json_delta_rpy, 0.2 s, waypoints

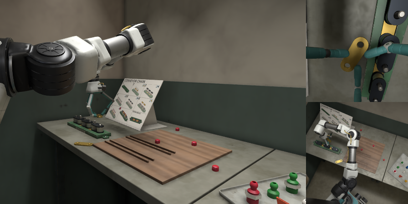R 591 -386 43, 0 -10 -99, 5 99 -10, 31, tips 0 -23 167, 18 12 167, -17 12 167. Base. Camera -530 -242 285, 92 -37 -13, -37 -93 2

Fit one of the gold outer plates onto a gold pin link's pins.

{"arm": {"position": {"x": 9.7, "y": 42.4, "z": 17.0}, "rotation": {"roll": 0.0, "pitch": 0.1, "yaw": 11.5}, "grip": 0.09, "thumb": {"thumb_x": 0.0, "thumb_y": 4.3, "thumb_z": -1.7}, "index": {"index_x": -1.6, "index_y": -2.5, "index_z": -1.1}, "middle": {"middle_x": 0.6, "middle_y": -2.1, "middle_z": -1.1}}, "base": {"forward": 0.0, "left": -0.2, "turn_left": 0.0}}
